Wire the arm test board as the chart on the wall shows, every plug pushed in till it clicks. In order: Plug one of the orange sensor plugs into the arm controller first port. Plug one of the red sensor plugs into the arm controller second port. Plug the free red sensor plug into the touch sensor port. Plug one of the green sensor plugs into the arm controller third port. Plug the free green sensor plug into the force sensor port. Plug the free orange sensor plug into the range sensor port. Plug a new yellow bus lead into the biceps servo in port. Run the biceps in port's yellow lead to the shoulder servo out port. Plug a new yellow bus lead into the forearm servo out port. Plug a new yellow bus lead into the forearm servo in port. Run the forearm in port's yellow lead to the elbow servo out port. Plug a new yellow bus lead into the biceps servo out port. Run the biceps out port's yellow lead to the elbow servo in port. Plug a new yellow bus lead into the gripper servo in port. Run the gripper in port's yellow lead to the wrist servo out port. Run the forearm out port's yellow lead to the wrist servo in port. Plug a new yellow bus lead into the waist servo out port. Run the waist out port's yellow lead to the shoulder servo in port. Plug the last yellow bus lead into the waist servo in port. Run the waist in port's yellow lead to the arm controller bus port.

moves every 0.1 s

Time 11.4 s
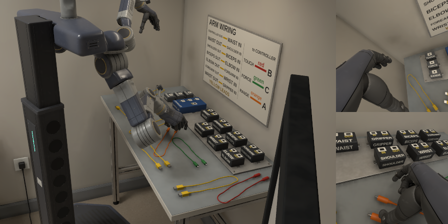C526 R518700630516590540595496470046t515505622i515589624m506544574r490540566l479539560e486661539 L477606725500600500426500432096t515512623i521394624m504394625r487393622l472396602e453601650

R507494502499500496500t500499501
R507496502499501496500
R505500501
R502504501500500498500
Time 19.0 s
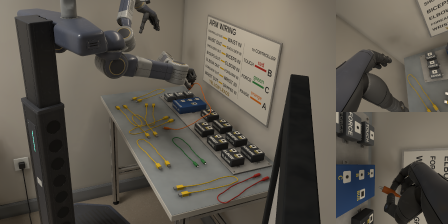C526 R539677699562575477536499593001t518535606i519556608m506545562r490543556l478542550e512625610 L477606726500600500426500432096t515512623i521394624m504394625r487393622l472396602e453601650

R515516526498478486500e496504505
R516519521499483489500e494507505
R516521517501488492500e493509506
R514520512501493496500
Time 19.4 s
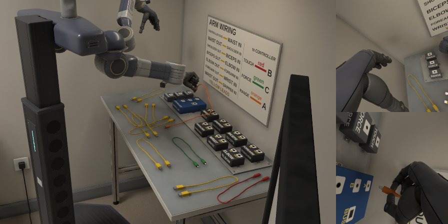C526 R547684710576564491514498599001t518535606i519556608m506545562r490543556l478542550e510627613 L477607726500600500426500432096t515512623i521394624m504394625r487393622l472396602e453601650

R513517507
R507511503
hold
Rt502518490i504483489
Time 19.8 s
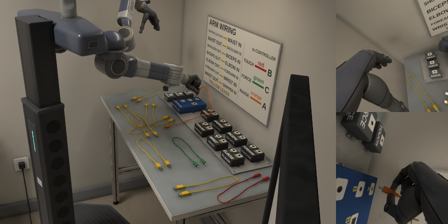C526 R550688711576564492513497599001t518535606i519556608m506545562r490543556l478542550e508629615 L477606726500600500426500432096t515512623i521394624m504394625r487393622l472396602e453601650

Rt501513493i503487492r500501499
Rt501509496i502491495l500501500
hold
R501501499
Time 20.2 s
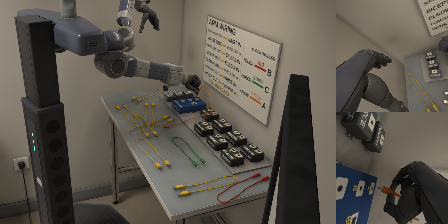C526 R550688711576564492513497599001t518534607i519556609m506545562r490544555l478542550e508629615 L477606726500600500426500432096t515512623i521394624m504394625r487393622l472396602e453601650

R504503497498500500500
R505504496497499500500
R503503498497499500500
R500504499
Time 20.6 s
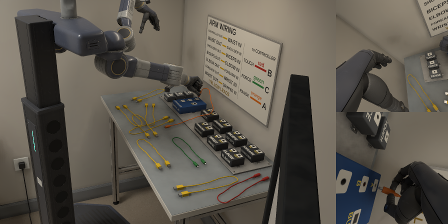C526 R552690710576564490512501599001t518534607i519556609m506545562r490544555l478543550e507629615 L477606726500600500426500432096t515512623i521394624m504394625r487393622l472396602e453601650

R498504500
R499505499
R498504499
R496503499
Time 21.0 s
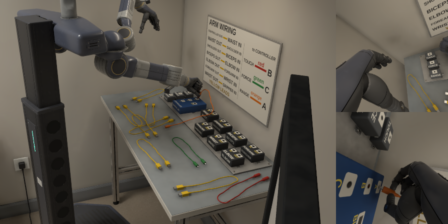C526 R552692710576564490512501599001t518534606i519556609m506545562r490544555l478543550e506630616 L477606726500600500426500432096t515512623i521394624m504394625r487393622l472396602e453601650

R494503499t501510495i501490494r500499500l500499501
R491502499t501512493i502488492
R490502499t502514492i503486491
R491503500t502516491i503485489
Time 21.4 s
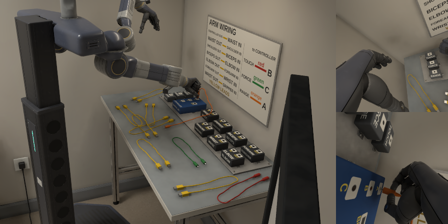C526 R550692710576564490512501599001t518535606i518556609m506545562r490543556l478542551e506631616 L477606726500600500426500432096t515512623i521394624m504394625r487393622l472396602e453601650

Rt502517490i504483488
Rt503519488i505481486
Rt503519489i504481486
hold
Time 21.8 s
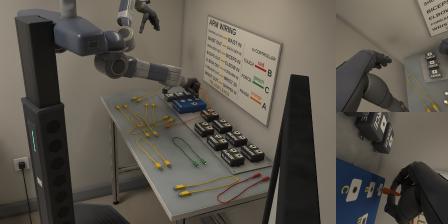C526 R549692711577564490512501599001t517535606i518556609m506545562r490543556l478542551e506631616 L477606726500600500426500432096t515512623i521394624m504394625r487393622l472396602e453601650

R495502498
R494503497
R493503497
R494505497
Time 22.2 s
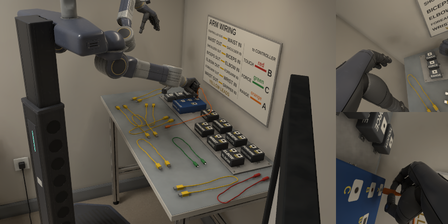C526 R548692710577563491512501599001t517535606i518557609m506545562r490543556l478542551e506631615 L477607726500600500426500432096t515512623i521394624m504394625r487393622l472396602e453601650

R496506497
R496508497
R497509497
R498510497
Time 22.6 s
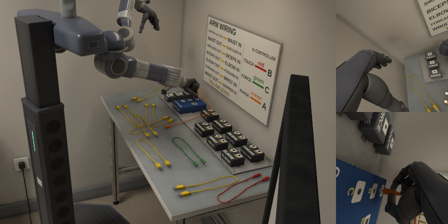C526 R548693710577563491512500599001t516535606i518557609m506545562r490543556l478542551e506632616 L477606726500600500426500432096t515512623i521394624m504394625r487393622l472396602e453601650

R497511497
R497511496
R498511496
R498512496
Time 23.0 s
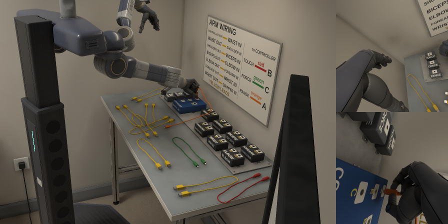C526 R548694710577563491512500599001t515536605i518558609m506545562r490543555l478542551e505632616 L477606726500600500426500432096t515512623i521394624m504394625r487393622l472396602e453601650

R498512496
hold
hold
R499507496
R499504496
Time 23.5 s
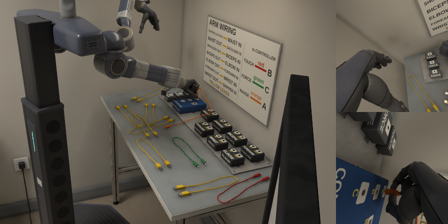C526 R548694710577564491512500599001t515536605i518558609m506545562r490543555l478542551e505632616 L477606726500600500426500432096t515512623i521394624m504394625r487393622l472396602e453601650

R500503495499501501500
R501502495
R501502495
hold
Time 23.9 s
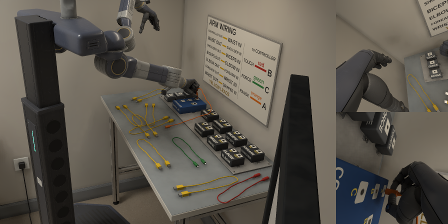C526 R548694710576564490512501599001t516536606i518558609m506545562r490543555l478542551e506632615 L477607726500600500426500432096t515512623i521394624m504394625r487393622l472396602e453601650

R500503495
R500504496
R500506496
R499508496
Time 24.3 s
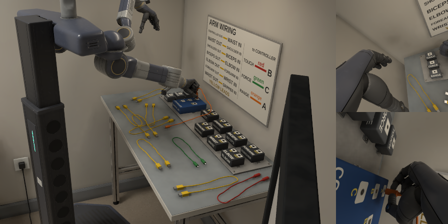C526 R548694710576564490512500599001t516536606i518558609m506545562r490543555l478542551e506632616 L477606726500600500426500432096t515512623i521394624m504394625r487393622l472396602e453601650

R500510496
R500511495
R500513495
R500515495
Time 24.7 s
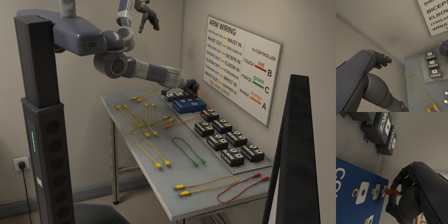C526 R548695710577564491512500599001t515536605i518558609m506545562r490543555l478542551e505633616 L477606726500600500426500432096t515512623i521394624m504394625r487393622l472396602e453601650

hold
R499512495
hold
hold
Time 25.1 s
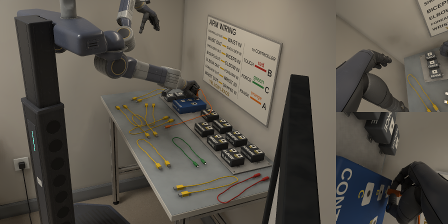C526 R548696710576564490512500599001t515536605i518558609m506545562r490543555l478542551e505633616 L477607726500600500426500432096t515512623i521394624m504394625r487393622l472396602e453601650

hold
R499502498499500500500t504516491i504481487m500500501r500500501e498498503
R499497499t503505497i502493494m500499505r500500503l501498502e500495503
R499496500t501491500i499509497m500498510r500498508l501498507
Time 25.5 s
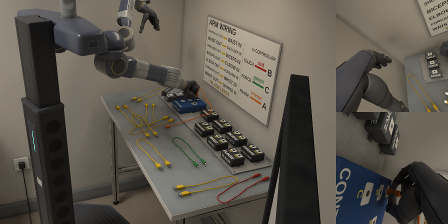C526 R548696710576564490512501599001t516536606i519558609m506545564r490543557l478541552e505632616 L477607726500600500426500432096t515512623i521394624m504394625r487393622l472396602e453601650

R498496499t500486501i498516498m500500508r500498506l501499505
R494490498t500485502i497517500m500500506r500499504l500499503
R491483497t500490502i498510501m500500504r500500502l500500502
R487476493501500500500t501496500i500502500r500500502
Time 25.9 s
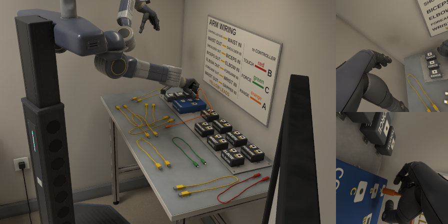C526 R546692710576564490512501599023t516521607i516574608m506544573r490541563l478539557e507631615 L477606726500600500426500432096t515512623i521394624m504394625r487393622l472396602e453601650

R483472488501500502500r500500502
R479468481500499505500i500499500r500500502l501500501e518485479
R475465475500498508500l501500501e520483473
R471464469501498511500r500499501e520485468
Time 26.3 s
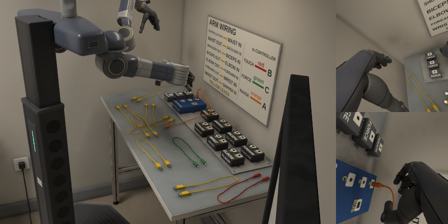C526 R537679703572569493510500600024t517520607i516573608m506544575r490541565l479539559e515625605 L477606726500600500426500432096t515512623i521394624m504394625r487393622l472396602e453601650

R469466467501497513500e518486466
R470470468500497513500e514488469
R471474471500498513500e510491474
R471480476500498512500e507494479
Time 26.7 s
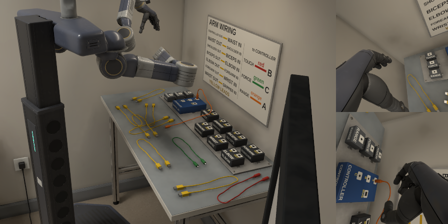C526 R523666689558582497505499600024t517520607i516573608m506544575r490540566l479539559e521620591 L477606726500600500426500432096t515512623i521394624m504394625r487393622l472396602e453601650

R474485481500498509500
R484492489499499505500
hold
hold
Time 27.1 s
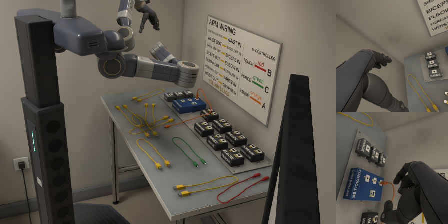C526 R516662684551586498503500600024t517520607i516573608m506544575r490540566l479539559e522619587 L477606726500600500426500432096t515512623i521394624m504394625r487393622l472396602e453601650

hold
B500500499
B498497491
B493493475
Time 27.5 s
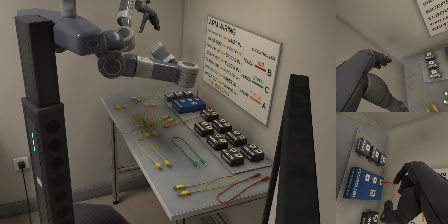C526 R517662683550586497504501600024t517520607i516573608m506544575r490540566l479539559e522619586 L479607725500600500426500433096t515512623i521394624m504394625r487393622l472396602e454601649

B489489459
B486486446
B484484438
B483484436
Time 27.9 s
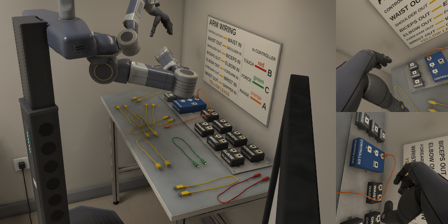C526 R528662655549586490520500598024t517520607i516573608m506544575r490540566l479539559e518619558 L497606702500600500416500446096t515512623i521394624m504394625r487393622l472396602e460601631

B483484439
B486486447
R498499502500500500500 B490490460
B494494476
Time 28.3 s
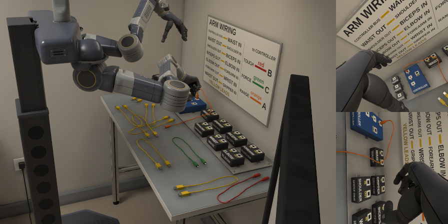C526 R535662624547586482536500593024t517520607i516573608m506544575r490540566l479539559e509619531 L511606675500600500408500460096t515512623i521394624m504394625r487393622l472396602e464601613

hold
hold
hold
hold
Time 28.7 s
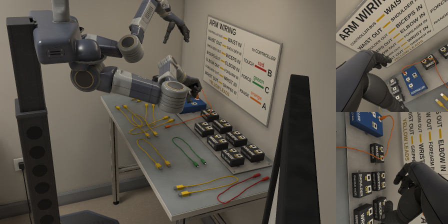C526 R535662623547586481537500593024t517520607i516573608m506544575r490540566l479539559e508619529 L513607675500600500408500461096t515512623i521394624m504394625r487393622l472396602e464601611

R498499497
hold
hold
hold
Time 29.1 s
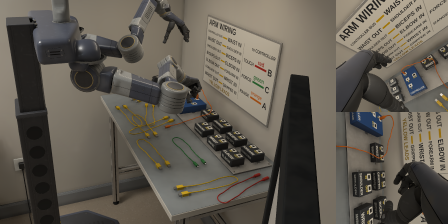C526 R535662621547586481537500593024t517520607i516573608m506544575r490540566l479539559e508619529 L512606674500600500408500461096t515512623i521394624m504394625r487393622l472396602e464601611

R501498499501506502500
R504496495503514505500
R509495489504519508500
R514494483505523509500
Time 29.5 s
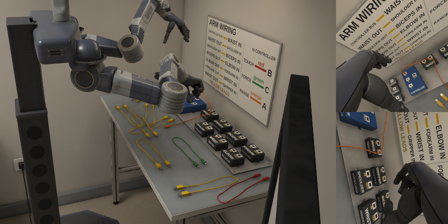C526 R537661619536590477553500585024t517520607i516573608m506544575r490540566l479539559e508620530 L512606674500600500408500461096t515512623i521394624m504394625r487393622l472396602e464601611

R520494477507527509500e499502495
R524495471509530509500e498502490
R527495466511531508500e496506485
R528496464512532507500e495508484
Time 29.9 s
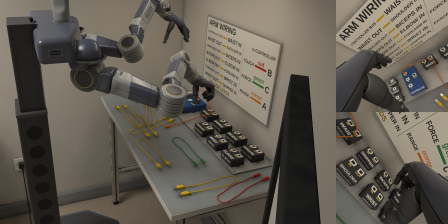C526 R547659607513597480584500554024t517520607i516573608m506544575r490540566l479539559e506622525 L512606674500600500408500461096t515512623i521394624m504394625r487393622l472396602e464601611

R529498462512532506500e494509484
R528500461513531504500e493510484
R528502461513530502500e492511483
R528504460513530501500e492512485
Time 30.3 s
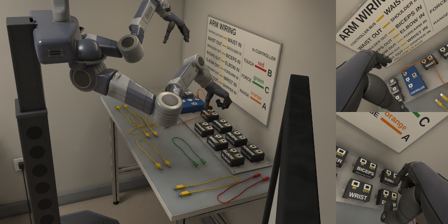C526 R559660590500600497600500508024t517520607i516573608m506544575r490540566l479539559e503626517 L512606674500600500408500461096t515512623i521394624m504394625r487393622l472396602e464601611

R529506460513530499500e491513487
R528508460513530498500e491513489
R527511460512530496500e490515491
R526515460511530495500e490517493
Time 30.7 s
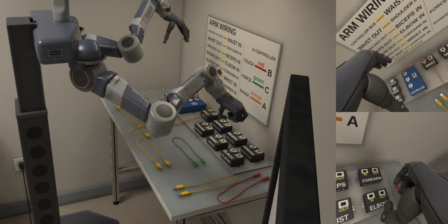C526 R572664572506598516593500462024t517520607i516573608m506544575r490540566l479539559e499632512 L512606674500600500408500461096t515512623i521394624m504394625r487393622l472396602e464601611

R526520462511529493500e490517496
R525524463510528492500e491517499
R524530465508526492500e492517503
R522536468507524492500e492518506
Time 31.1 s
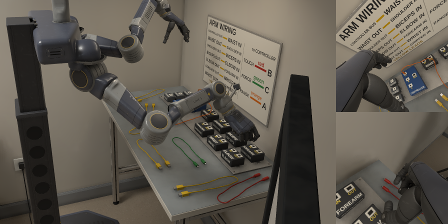C526 R585675555525594524569500427024t517520607i516573608m506544575r490540566l479539559e494640511 L512606674500600500408500461096t515512623i521394624m504394625r487393622l472396602e464601611

R517540474505518493500e494516509
R513542481503512495500e495514510
R508540488501506497500e497511510
R504537493e498509509
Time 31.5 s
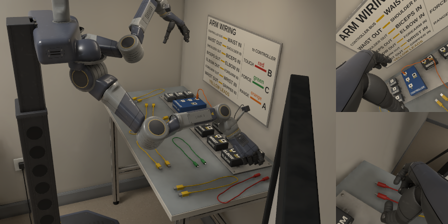C526 R592693546537590523552501415024t517520607i516573608m506544575r490540566l479539559e492646514 L513606674500600500408500461096t515512623i521394624m504394625r487393622l472396602e464601611

R502531497
R500525500
R499513500
hold
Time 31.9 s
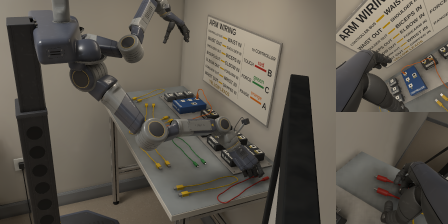C526 R593704544537590523552500415024t517520607i516573608m506544575r490540566l479539559e491649517 L513606674500600500408500461096t515512623i521394624m504394625r487393622l472396602e464601611

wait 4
R499498501
hold
hold
hold
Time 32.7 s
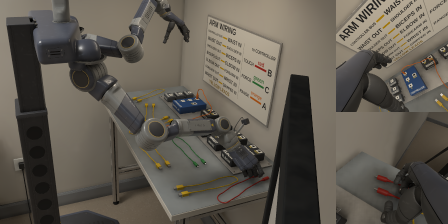C526 R593704545537590523553500415024t517520607i516573608m506544575r490540566l479539559e491649517 L512606674500600500408500461096t515512623i521394624m504394625r487393622l472396602e464601611

R504505503t500505500i501495500
R508511505
R507513504500501500500t500505500i501495500
R503512502i500495500
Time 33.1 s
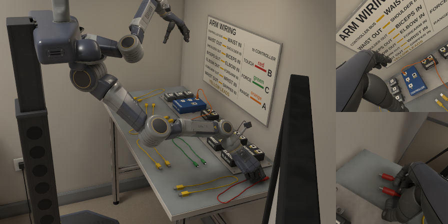C526 R596709546537590523552500415016t517525607i517568608m506544575r490540566l479539559e493648521 L513606674500600500408500461096t515512623i521394624m504394625r487393622l472396602e464601611

R500508501t500502500i500495500
R498506501t500502500i500495500
R498507500t500503500i501495500
R499506500t500504500i501495500
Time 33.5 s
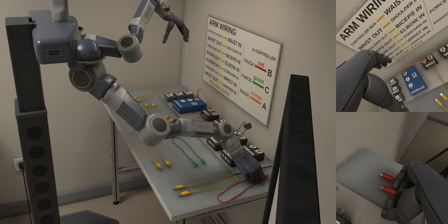C526 R596710546538590524552501415012t518526606i518562608m506544575r490540566l479539559e494648523 L512606674500600500408500461096t515512623i521394624m504394625r487393622l472396602e464601611

R499506500499501500500t499505500i500495500
Rt499505500i500495500
Rt499505500i500495500
Rt499505500i501495500
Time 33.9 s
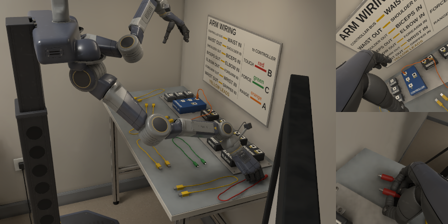C526 R596710547538590523552500414004t519531606i519556608m507544575r490540566l479539559e494648523 L512606674500600500408500461096t515512623i521394624m504394625r487393622l472396602e464601611

Rt499505500i501495500
Rt499502500i500499500
Rt499507496i501494496m500500498r500500499l500500499
Rt500514492i502488491m500500497r500500497l500500497
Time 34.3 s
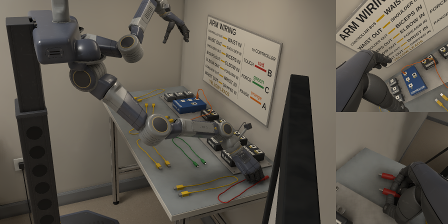C526 R596710547538590523552500414002t519533606i519555608m507544574r490540565l479539559e494648523 L512606674500600500408500461096t515512623i521394624m504394625r487393622l472396602e464601611

Rt501518489i504483487m500500497
Rm500500497r500500497
Rt500519489i503480486m500500497r500500497l501501498
Rm500500497l501501498
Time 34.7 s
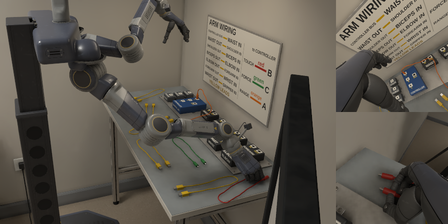C526 R596710546538590523552500414001t520534606i519556608m507544570r490540561l479540555e494648523 L512606674500600500408500461096t515512623i521394624m504394625r487393622l472396602e464601611

Rm500500497r500500497l501501498
Rm500500497r500500497l500500498
R497500500
R497494500m500500497r500501498l500500498
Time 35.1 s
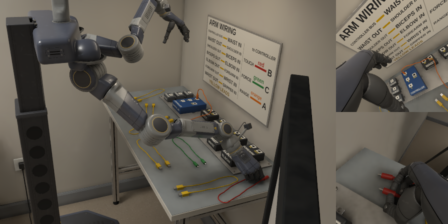C526 R596710546538590523551500414001t519534607i519555609m507544566r491540558l479540553e494648523 L513606674500600500408500461096t515512623i521394624m504394625r487393622l472396602e464601611

R495485501499499500500
R491475502499498500500t500515491i503483488m500500497r499501498l500501498e498497486
R486469504498494499500t499511494i502487491m500501497e495497480
R481466506496488499500t499509495i502489492r499501499e490499475
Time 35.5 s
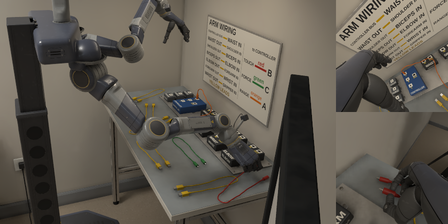C526 R592699548537590523557497418001t519534607i519555609m507544563r490541556l478541551e492648517 L512606674500600500408500461096t515512623i521394624m504394625r487393622l472396602e464601611

R476465508495483499500t499511494i502487491r500502499l500501499e486501473
R472465510494481498500t500513493i502485490e484500471
R469465511493479497500t501515491i504484488
R467466511493478497500t501517490i503482486m500500501
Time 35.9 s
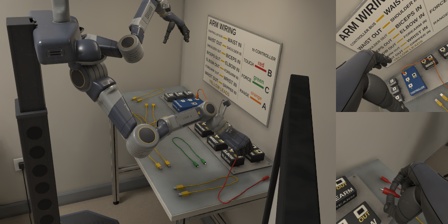C526 R580684552533591524578488439001t519534607i519555609m507545562r490543556l478542550e484648504 L512606674500600500408500461096t515512623i521394624m504394625r487393622l472396602e464601611

R466468511494478496500t501519489i504481485
R466468512495478495500e483492474
R466469512495478495500
R465469512495478495500
